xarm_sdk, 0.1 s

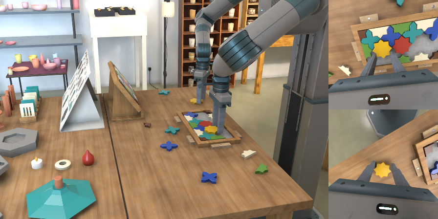R 305 -281 23, 0 0 -100, 60 80 0, 61. L 358 80 38, 0 0 -100, -1 -100 0, 49. Base. Camera 893 1299 683, -22 -89 -40, -97 24 1
right.set_servo_cartesian([305.3, -280.5, 23.2, 180.0, -0.1, 143.4])
right.set_gripper_position(403)
left.set_servo_cartesian([358.0, 80.5, 38.0, -179.7, 0.0, -0.7])
left.set_gripper_position(323)
base.move(0.0, 0.0, 0.0)

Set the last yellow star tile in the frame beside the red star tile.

right.set_servo_cartesian([305.1, -280.1, 16.9, 180.0, -0.1, 143.5])
left.set_servo_cartesian([357.8, 80.8, 29.3, -179.8, -0.3, -0.7])
left.set_gripper_position(257)
base.move(0.1, 0.1, 0.0)
